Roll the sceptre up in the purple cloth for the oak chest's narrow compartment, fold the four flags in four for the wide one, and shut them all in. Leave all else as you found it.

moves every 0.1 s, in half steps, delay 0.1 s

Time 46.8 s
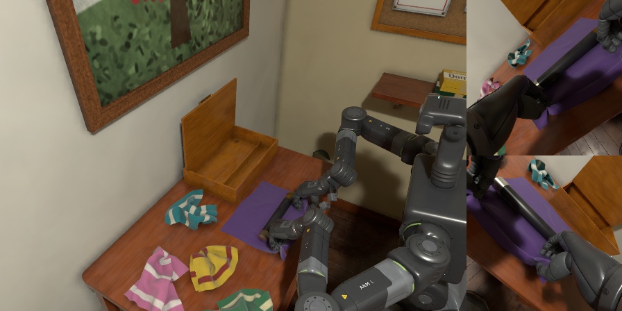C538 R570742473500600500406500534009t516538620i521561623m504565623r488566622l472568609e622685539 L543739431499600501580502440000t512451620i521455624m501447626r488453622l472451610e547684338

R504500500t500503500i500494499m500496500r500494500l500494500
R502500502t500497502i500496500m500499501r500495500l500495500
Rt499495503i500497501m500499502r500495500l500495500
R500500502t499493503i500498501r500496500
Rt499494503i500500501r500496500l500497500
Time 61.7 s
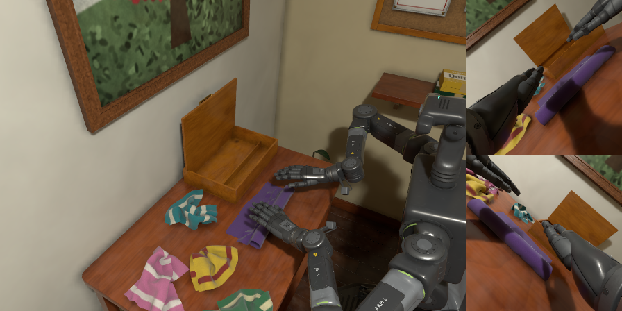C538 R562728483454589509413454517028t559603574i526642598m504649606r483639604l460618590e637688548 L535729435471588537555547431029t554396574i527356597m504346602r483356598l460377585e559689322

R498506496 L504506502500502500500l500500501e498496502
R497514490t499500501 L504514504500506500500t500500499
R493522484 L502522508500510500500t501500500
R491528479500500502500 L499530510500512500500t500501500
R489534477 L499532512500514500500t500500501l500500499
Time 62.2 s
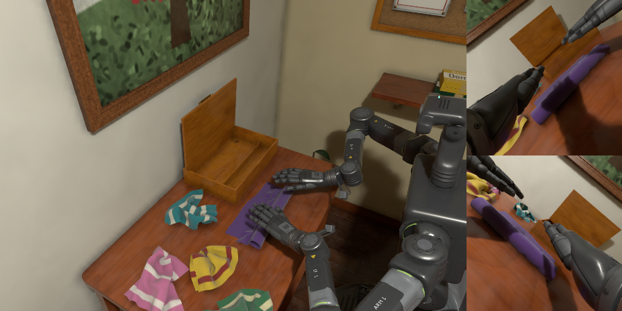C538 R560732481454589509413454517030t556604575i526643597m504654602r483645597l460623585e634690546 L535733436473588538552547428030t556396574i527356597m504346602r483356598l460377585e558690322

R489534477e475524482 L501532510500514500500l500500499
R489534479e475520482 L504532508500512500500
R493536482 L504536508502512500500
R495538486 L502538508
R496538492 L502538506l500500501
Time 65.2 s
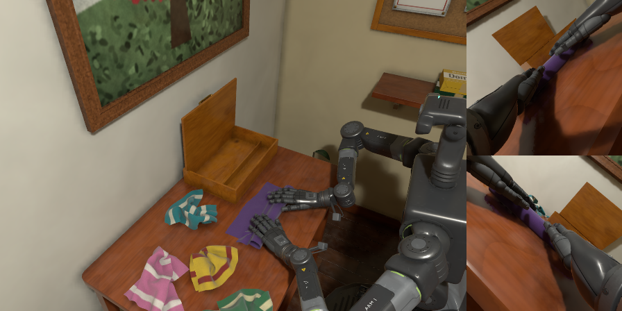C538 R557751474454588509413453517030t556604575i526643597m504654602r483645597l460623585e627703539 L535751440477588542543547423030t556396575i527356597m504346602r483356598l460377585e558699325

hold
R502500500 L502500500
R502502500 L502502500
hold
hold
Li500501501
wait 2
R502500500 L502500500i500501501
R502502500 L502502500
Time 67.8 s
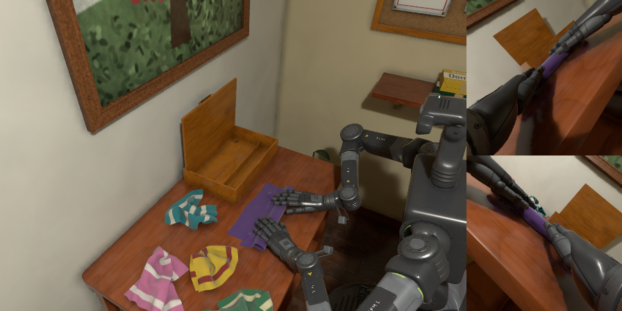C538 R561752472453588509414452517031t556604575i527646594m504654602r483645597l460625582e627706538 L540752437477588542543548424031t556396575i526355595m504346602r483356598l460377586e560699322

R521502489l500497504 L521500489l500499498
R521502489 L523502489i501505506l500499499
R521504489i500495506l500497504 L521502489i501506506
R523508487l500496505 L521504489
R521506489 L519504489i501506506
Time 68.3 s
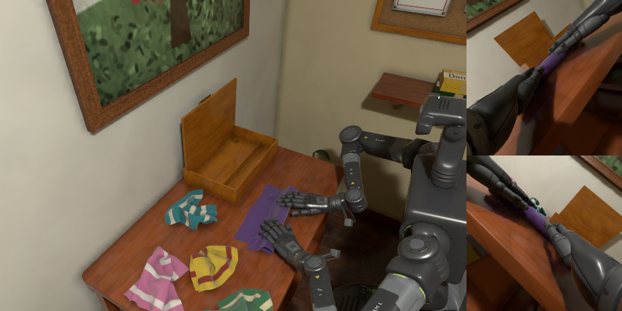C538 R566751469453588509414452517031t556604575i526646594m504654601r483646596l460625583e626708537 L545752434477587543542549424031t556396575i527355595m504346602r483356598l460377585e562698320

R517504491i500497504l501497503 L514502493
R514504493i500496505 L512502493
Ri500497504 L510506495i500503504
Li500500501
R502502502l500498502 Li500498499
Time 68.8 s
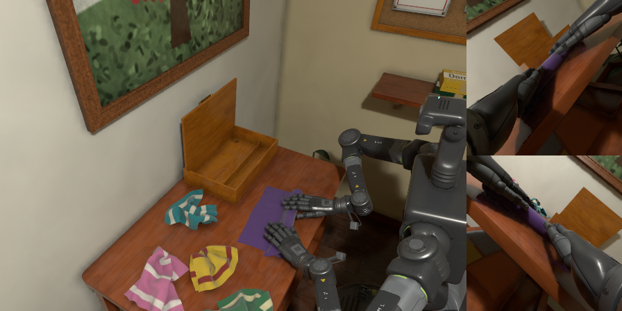C538 R570752467452587510414451516030t556604575i526644596m504654601r483645597l460624583e626710536 L548752432477588542543548423029t556396575i527359599m504346602r483356598l460377585e564698318

Rl500498503
Ri500497503 Li500501501
Li500503503
Ri500496504l500497504 Li500504504
Li500504504
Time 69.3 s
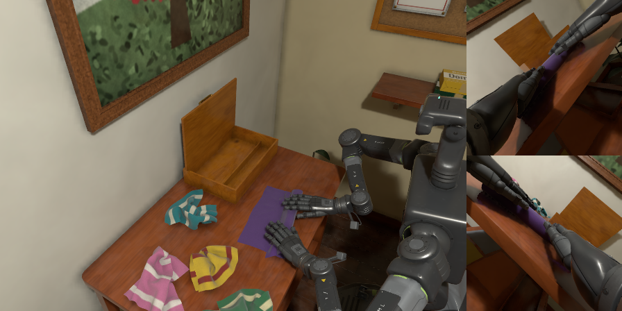C538 R570752467453588509414452516030t556604575i527644596m504654602r483645597l460624584e626710536 L548752432477588542542548423030t556396575i526355596m504346602r483356598l460377585e564698318

R500500502 L502502500i501501500
R500500502i500497503l500499501e498490502 L500502500
R498486502i500502498 L500492502i500500499m500503503
R500480500 L500484502m500503503
R500478502l500501499 L500480502i499499498m500503503
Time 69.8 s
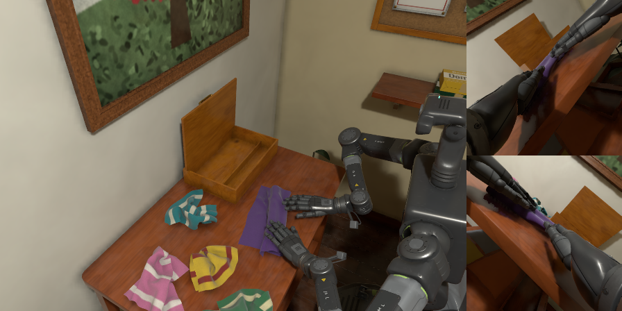C538 R570751467454588509413453517029t556604575i527641599m504654602r483645597l460622587e626708536 L548751432477588542542548423029t556396575i527359600m504345600r483355597l460377585e564697318

R500478502 L500478502i500496494m500501501
R500480502l500500499 L500480502m500499500
R500484502l500501498 L500484502i501496495m500499499
Rl500501499 L502490502
Rl500501500 Lm500499498
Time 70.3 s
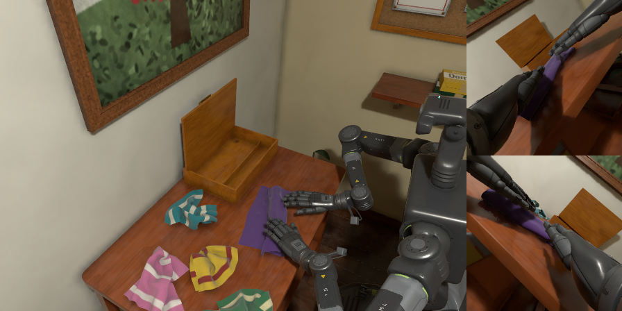C538 R569746467454588509413453517030t556604575i527643597m504654602r483645597l460623585e625706536 L548747432477588542543547423029t556396575i527359600m504346602r483355597l460377585e564695317

R502498500l500499501 L502496500m500498498
Rl500499500
Rl500499500 Lm500498497
R502490500e518522501 L504492500m500498497
R502476500e552556495 L504476500500500502500m500499498e512500495
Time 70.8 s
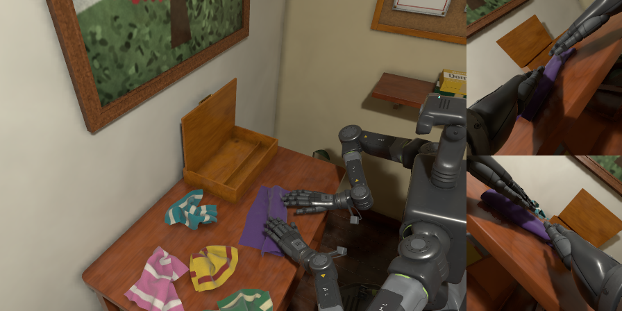C538 R569746467454588509413453517030t556604575i527643597m504654602r483645597l460623585e625706536 L548746432477588542543547423028t556396575i527359600m504347602r483355597l460377585e564695317

R504460500500500502500e577568485 L504458502m500501500e523496491
R506448502e584560471 L504446500m500501501e525486491
R504444500e574546462 L502444500e522478493
R502452502e562528462 L500452500e518478497
R500458502e555518459 L500458502e516480499
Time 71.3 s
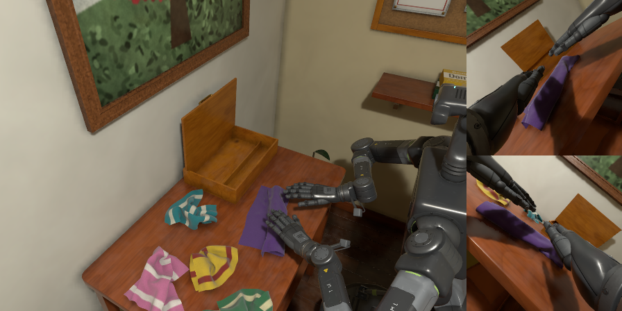C538 R569735467454588509413453516030t556604575i527643597m504654602r483645597l460622585e642720531 L548735432477588542542548423028t556396575i527359600m504347602r483355597l460377585e569692315

R500460502e553516455 L500460502e518482499
R500464500500500500500e555520445 L502464502e520486499
R502478500e560522440 L502476500e522494501
R502494502e549530447 L502492500e516508501
Re526524470 Le508510500
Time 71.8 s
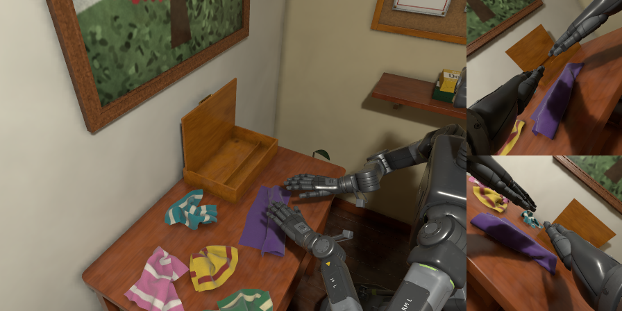C538 R569726467454588509413453516030t556604575i527643597m504654602r483645597l460622585e656724518 L548726432477588542542548423028t556396575i527359600m504347602r483355597l460377585e574688315

L500500502500500498500
hold
hold
L502498502t501500500i500498497
Lt514512507i499504504m500504504r500501501
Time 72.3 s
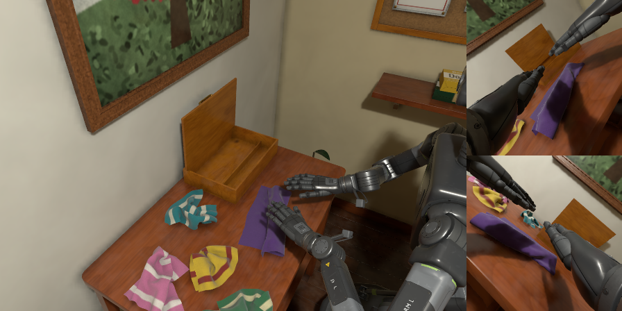C538 R569726467454588509413453516030t556604575i527643597m504654602r483645597l460622585e660727514 L548726432477588542543547423028t556396575i527359600m504347602r483355597l460377585e575689315

Lt523538524i497516514m500514513r501507508l501502503
Lt509568541i495527520m500530520r502515514l503504506
Lt472589544i496527516m500535516r504526519l508511512
Lt441583528i497518510m500530512r503522514l510517515
Lt452553510m500518504r503522510l508513511
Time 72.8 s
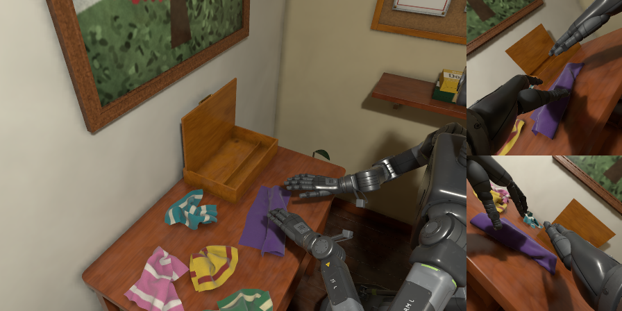C538 R569726467454588509413453516030t556604575i527643597m504654602r483645597l460622585e660727514 L548726432477588542543547423072t560472621i522390623m504380622r486375614l466384593e575689315

Lt469527498m500510502r501514505
Lt488510497l502503502
hold
Rt507496502i499497504m500498502
Rt521473516i498489512m500490509r500496505l500500501 Ll500498499
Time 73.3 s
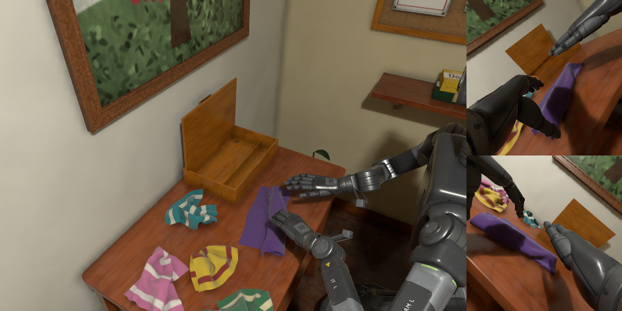C538 R569726467454588509413453516030t556604575i527643597m504654602r483645597l460622585e660727514 L548726432477588542543547423096t516512623i521394624m504394625r487393621l472397603e575689315

Rt518443535i496474522m500474518r502487512l503496505
Rt489417545i496471521m500465518r503479517l507490511
Rt444408534m500466513r504470518l510484515
Rt446436518i498485508m500477507r503481511l508489510
Rt460465501m500488503r502483507
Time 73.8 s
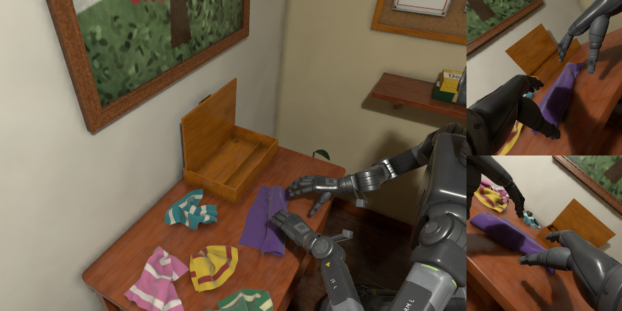C538 R569726467454588509413453516088t543510626i522613621m504614623r486619617l468611597e660727514 L548726432477588542543548423096t515513623i521394624m504394625r487393621l472396602e575689315

Rt485486497l502495503
Rt493494498
hold
Rl501498502
hold
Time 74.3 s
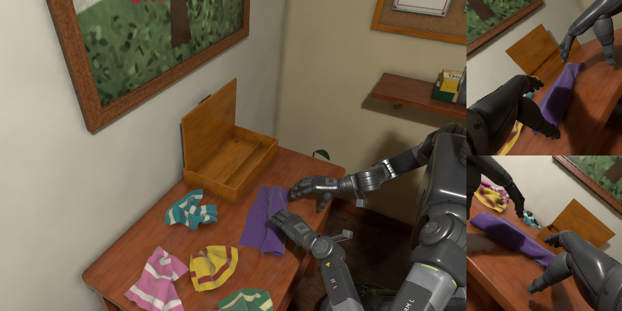C538 R569726467454588509413453516096t516488623i521605625m504606625r488607621l471604602e660727514 L548726432477588542543548423096t515513623i521394624m504394625r487393621l472396602e575689315

hold
Rl500501499
hold
Rl500502499
hold
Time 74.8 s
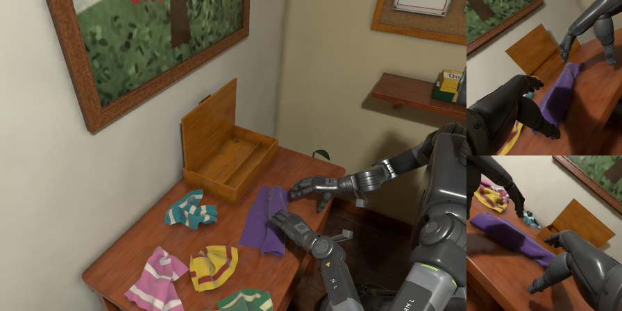C538 R569726467454588509413453516096t516488623i521605625m504606625r488607621l472604602e660727514 L548726432477588542543548423096t515513623i521394624m504394625r487393621l472396602e575689315

hold
hold
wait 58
R492498505500496498500t499507501i500498501m500497500r500497500l500498501 L498498506496494500500t500493502i500506502m500503501r500503500l500501501
R481496509500494496500t499512501i500492501m500492500r500491500l500494503 L496496508494486500500t500487502i500513502m500509501r500508500l500506503
R469494514502490494500t500516501i500488501m500488500r500487500l500492504 L491494513494478498500t499484501i500516501m500512500r500513500l500508504
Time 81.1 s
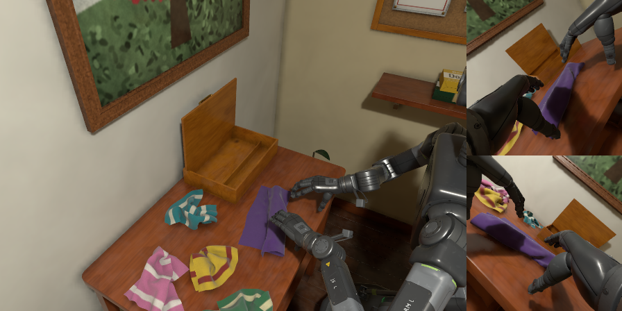C538 R569726467454588509413453515096t515489623i521605625m504606625r488607621l472604602e659727515 L548726432477588541544547423096t516512623i521395624m504394625r487394621l472396602e574689316

R463494516502486492500t500513500i500488500m500488500r500488500 L487494515492472498500t499488500i500512500m500511500r500512500
R459492520505484490500t500511500i500490499m500488500r500487500l501496502 L485492515490470497500t500491500i500510500m500511500r500512500l500505502
R459492520504484492500i500491500m500489500r500489500l501494503 L487492515490470497500i500505500m500511500r500511500l500507503
R459492520502484492500t500509500i500498500m500498500r500494500l501491503 L487492517490470495500t500497500i500501500m499500500r500506500l500509503
R459492518502486492500t501518499i500493501m500496500r500497500l500491502 L485492517490470495500t500487499i500505499m500500499r500504500l501508502
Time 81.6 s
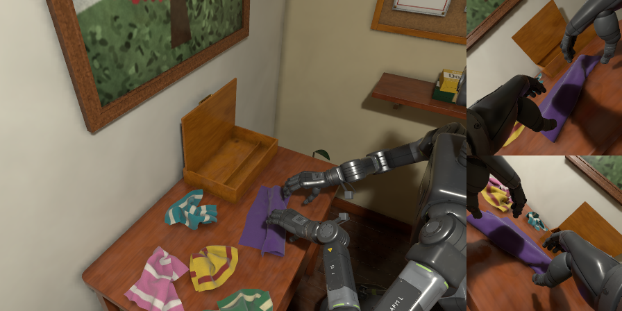C538 R559725471460591507409460503064t515509624i521587625m504588625r488587621l472595607e652721520 L544725435471592528562540433065t515493625i521415626m504412626r487412621l472406607e570699326

R459492518502486492500t500501500i500499500m500499500l500494501 L485492515490470497500t500500499i500502500m500503500
R457492517504484492500t500506500i500494500m500495500e469462520 L487492515490470497500t500496500i500503500m500503500
R459492518504484492500t499490500i500501499m500498500 L487492515490470497500t500504500i500499500m500505500
R461492518502486492500t500493500 L487494515490470497500m500502500
R469494512502488494500i500502500 L489494511490476497500
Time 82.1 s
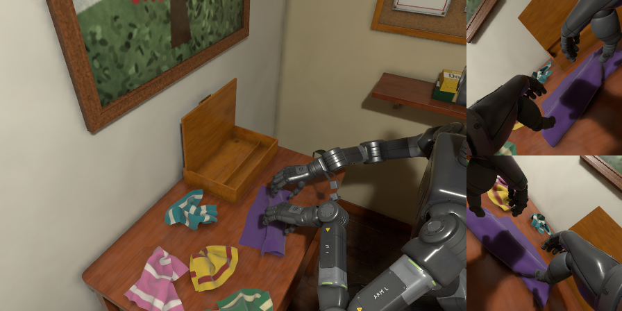C538 R548724475467594505406467489050t515517624i521581626m504583625r488585621l473586609e644712524 L540723439469594512580533450057t515488624i521418625m504415625r487416621l473414609e565708344

R479494509502490496500 L494494508494482500500
R490496503 L498496504496490500500
R498496502
R502496500
hold
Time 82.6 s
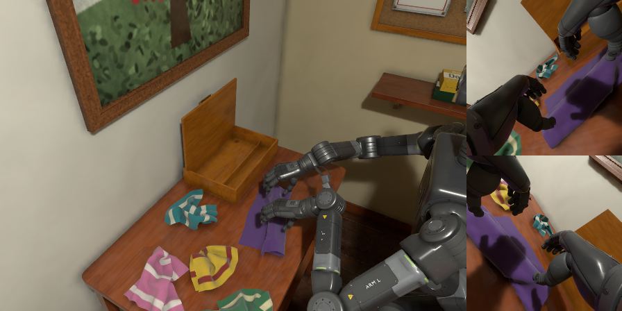C538 R542723477470595504406471482058t515510624i521584626m504583625r488584621l473586609e640708525 L538723440470595503587529460058t515490624i521417625m504416625r487416621l473414609e564710355

hold
R502504500 L502504500
R502512500 L502510500
R502520500 L502518498
R502524500 L502524498
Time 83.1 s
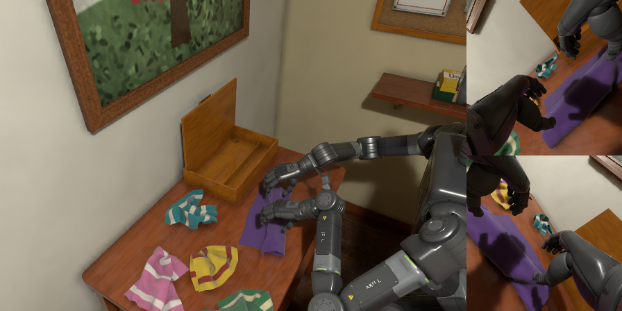C538 R542725478470595504406471482058t515510624i521584626m504583625r488584621l473586609e640708525 L538725440470595503587529460058t515490624i521417625m504416625r487416621l473414609e564711354

R502526500 L502528500
R500528500 L500528500
R500528500 L500526500
R502528498 L500526500e505502488
R502526500 L500526498
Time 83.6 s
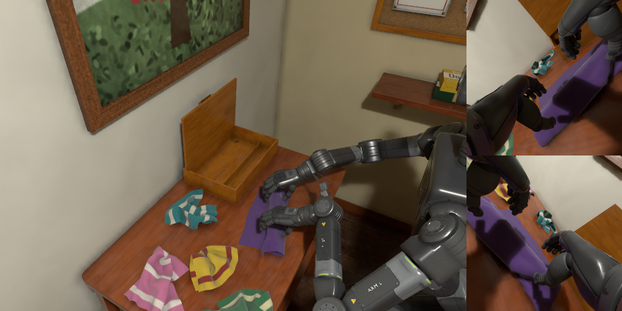C538 R542733478470595504406471482058t515510624i521584626m504583625r488584621l473586609e643711524 L538732440470595503587529460058t515490624i521417625m504416625r487416621l473414609e567713352

R500524500 L502526498
R500520498 L502522500
R502514498 L502514500
R502506500 L502506500
hold
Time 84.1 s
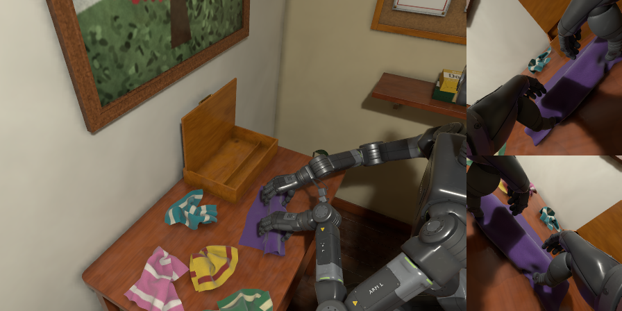C538 R542738477470595504406471482058t515510624i521584626m504583625r488584621l473586609e644714522 L537738440470595503587529460058t515490624i521417625m504416625r487416621l473414609e568714351

hold
R502498500t500501500l500499500 Lt500499500i500501500m500501500l500501500
Rt500506500i500495500m500495500r500495500l500495500 Lt500495500i500506500m500505500r500505500l500505500
hold
Ri500495500m500495500r500495500l500495500 Lt500495500m500505500r500505500l500505500
Rt500504500i500495500m500495500r500495500l500495500 Lt500496500i500505500m500505500r500505500l500505500
Rt500504500i500495500m500495500r500495500l500495500 Lt500496500m500505500r500505500l500505500
